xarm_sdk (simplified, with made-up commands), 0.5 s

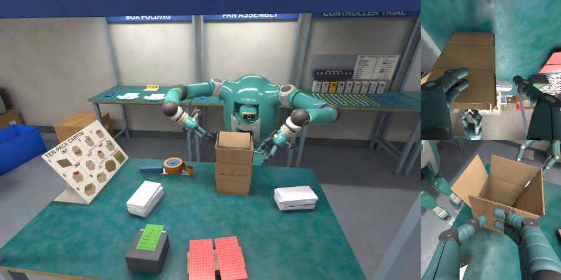R 575 -85 271, -32 68 -66, 83 54 15, 10, tips 0 -15 144, 12 12 145, -12 12 146. L 594 189 233, 14 -55 -82, 97 24 1, 78, tips 0 48 145, 12 -47 147, -12 -47 147. Base. Camera 1474 288 765, -82 -33 -46, -37 93 -1
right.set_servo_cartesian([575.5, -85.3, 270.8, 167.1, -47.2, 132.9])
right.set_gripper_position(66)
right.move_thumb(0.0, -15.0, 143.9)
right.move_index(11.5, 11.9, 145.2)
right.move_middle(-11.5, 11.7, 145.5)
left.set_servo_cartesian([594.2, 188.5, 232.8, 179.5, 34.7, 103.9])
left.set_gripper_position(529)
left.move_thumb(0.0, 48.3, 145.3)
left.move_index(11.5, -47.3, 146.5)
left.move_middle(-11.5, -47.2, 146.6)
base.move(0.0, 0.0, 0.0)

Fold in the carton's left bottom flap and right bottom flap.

right.set_servo_cartesian([598.3, -78.8, 229.9, 179.0, -50.2, 105.5])
right.set_gripper_position(86)
right.move_thumb(0.0, -15.5, 146.1)
right.move_index(11.5, 14.3, 146.8)
right.move_middle(-11.5, 14.8, 147.1)
left.set_servo_cartesian([594.1, 188.5, 232.9, 179.5, 34.7, 103.9])
left.set_gripper_position(532)
left.move_thumb(0.0, 48.6, 145.3)
left.move_index(11.5, -47.7, 146.5)
left.move_middle(-11.5, -47.6, 146.6)
base.move(0.0, 0.1, 0.0)
